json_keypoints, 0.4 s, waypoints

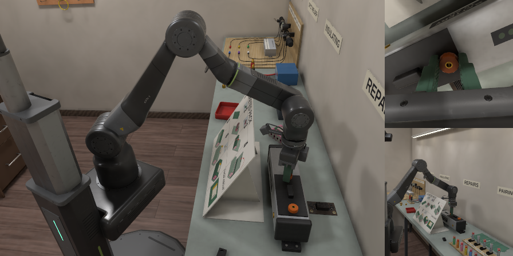R 254 -553 115, 0 0 -100, 100 4 0, 26. Base. Camera -488 -692 787, 70 45 -56, 51 -86 -6
{"arm": {"points": [254.1, -553.9, 235.0, 230.9, -554.2, 115.0, 276.7, -552.4, 114.9]}, "base": [0.0, 0.0, 0.000]}

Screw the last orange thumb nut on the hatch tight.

{"arm": {"points": [253.8, -553.7, 235.2, 243.3, -552.1, 115.2, 263.2, -555.8, 115.2]}, "base": [0.1, 0.0, 0.000]}
